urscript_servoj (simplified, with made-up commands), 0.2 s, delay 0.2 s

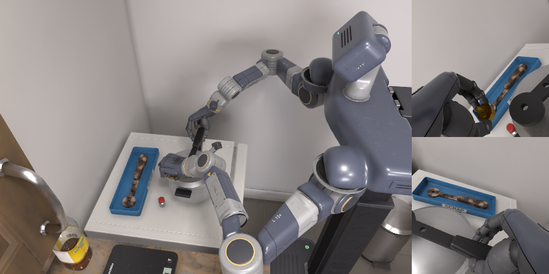R joints 56 82 -87 112 59 -67 76, 497 -146 1045, -2 33 -94, 98 -16 -7, 24, tips 14 27 124, 23 65 126, 6 67 125, -10 43 56, -22 41 51. L joints 41 85 -95 106 38 -50 61, 556 57 1053, 28 -12 -95, -88 37 -30, 20, tips 15 -29 124, 24 -65 125, 6 -62 125, -10 -42 56, -22 -42 51. Torso joints 638. Base. Camera 312 736 1894, 13 -72 -68, -99 -15 -2
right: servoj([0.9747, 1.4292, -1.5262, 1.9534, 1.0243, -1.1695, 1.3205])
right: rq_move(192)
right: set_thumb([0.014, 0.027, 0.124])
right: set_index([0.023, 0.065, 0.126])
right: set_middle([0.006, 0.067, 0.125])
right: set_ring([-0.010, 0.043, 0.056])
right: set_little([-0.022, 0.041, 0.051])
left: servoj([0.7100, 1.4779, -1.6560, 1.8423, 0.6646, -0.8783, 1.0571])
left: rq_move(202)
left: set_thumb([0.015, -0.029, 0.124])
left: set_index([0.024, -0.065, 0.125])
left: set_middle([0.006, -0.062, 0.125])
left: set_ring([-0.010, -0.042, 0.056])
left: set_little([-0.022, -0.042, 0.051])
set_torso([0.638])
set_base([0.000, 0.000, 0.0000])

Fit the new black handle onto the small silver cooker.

right: servoj([1.1535, 1.4082, -1.5443, 1.8831, 1.1744, -1.0351, 0.9816])
right: rq_move(231)
right: set_thumb([0.018, 0.056, 0.114])
right: set_index([0.021, 0.048, 0.120])
right: set_middle([0.006, 0.055, 0.121])
right: set_ring([-0.010, 0.044, 0.055])
right: set_little([-0.021, 0.041, 0.051])
left: servoj([0.6159, 1.4560, -1.6435, 1.8258, 0.5885, -0.9822, 1.1556])
left: rq_move(241)
left: set_thumb([0.017, -0.045, 0.119])
left: set_index([0.022, -0.055, 0.123])
left: set_middle([0.006, -0.057, 0.122])
left: set_ring([-0.010, -0.043, 0.056])
left: set_little([-0.021, -0.041, 0.052])
